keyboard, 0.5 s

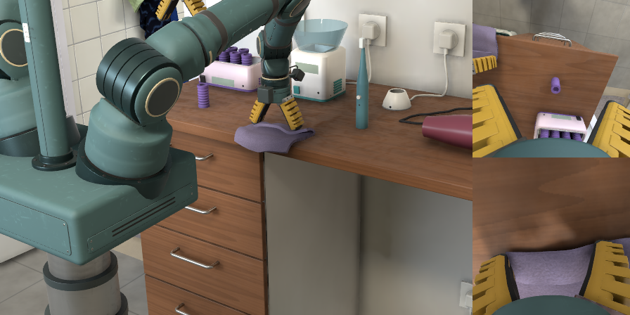R 68 646 1776, 0 100 0, 83 0 -56, 76. L -146 413 1879, 0 100 0, -79 0 61, 87. Camera 1538, -2 38 93, 100 4 0

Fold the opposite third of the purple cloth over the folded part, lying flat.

R> a7 r8 s11 x1
